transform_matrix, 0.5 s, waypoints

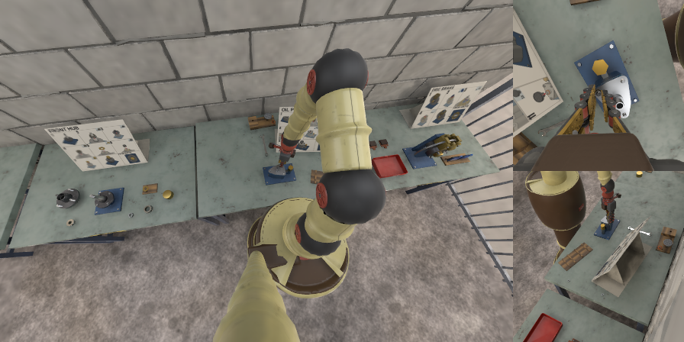R 438 -19 99, 0 0 -100, -92 40 0, 12. Base. Camera 35 185 1027, 37 -5 -93, -12 -99 0
matrix: -0.397 -0.918 -0.001 0.438 -0.918 0.397 0.003 -0.019 -0.002 0.002 -1.000 0.099; gripper: 0.012
base: 0.000 0.000 0.000

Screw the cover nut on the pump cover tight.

matrix: -0.756 -0.655 -0.003 0.439 -0.655 0.756 -0.002 -0.020 0.003 0.000 -1.000 0.099; gripper: 0.006
base: 0.001 0.001 0.000
